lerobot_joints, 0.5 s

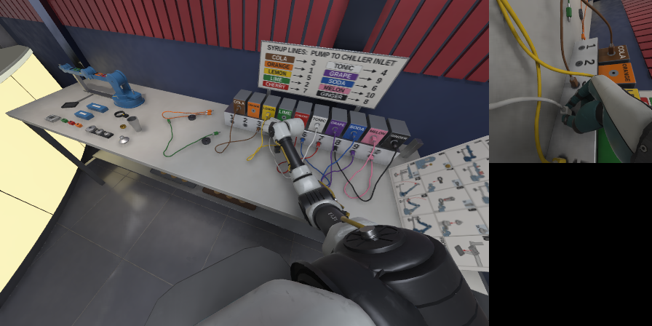R joints 29 27 78 29 -52 -53, 628 -457 41, 40 -46 -79, 82 57 8, 3, tips 14 33 125, 16 56 126, 7 46 63, -11 43 56, -22 42 51. Torso joints 353. Base. Head -25 48. Camera 78 -37 600, 58 -28 -76, -42 -91 1
{"j1.pos": 28.9, "j2.pos": 27.0, "j3.pos": 78.0, "j4.pos": 28.7, "j5.pos": -52.0, "j6.pos": -52.6, "grip.pos": 3, "thumb_x.pos": 13.6, "thumb_y.pos": 33.4, "thumb_z.pos": 124.8, "index_x.pos": 16.3, "index_y.pos": 56.4, "index_z.pos": 126.2, "middle_x.pos": 6.6, "middle_y.pos": 45.7, "middle_z.pos": 62.7, "ring_x.pos": -10.6, "ring_y.pos": 43.4, "ring_z.pos": 55.6, "little_x.pos": -22.0, "little_y.pos": 41.8, "little_z.pos": 50.6, "t1.pos": 352.7, "forward.pos": 0.0, "left.pos": 0.0, "turn_left.pos": 0.0, "pan.pos": -25.0, "tilt.pos": 48.0}

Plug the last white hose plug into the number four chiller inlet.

{"j1.pos": 30.8, "j2.pos": 30.4, "j3.pos": 74.1, "j4.pos": 41.1, "j5.pos": -51.9, "j6.pos": -65.3, "grip.pos": 1, "thumb_x.pos": 19.6, "thumb_y.pos": 72.9, "thumb_z.pos": 105.3, "index_x.pos": 24.3, "index_y.pos": 18.6, "index_z.pos": 103.8, "middle_x.pos": 6.5, "middle_y.pos": 45.6, "middle_z.pos": 62.8, "ring_x.pos": -10.1, "ring_y.pos": 43.1, "ring_z.pos": 55.7, "little_x.pos": -21.5, "little_y.pos": 41.9, "little_z.pos": 50.7, "t1.pos": 352.7, "forward.pos": 0.1, "left.pos": -0.1, "turn_left.pos": 0.0, "pan.pos": -25.0, "tilt.pos": 48.0}
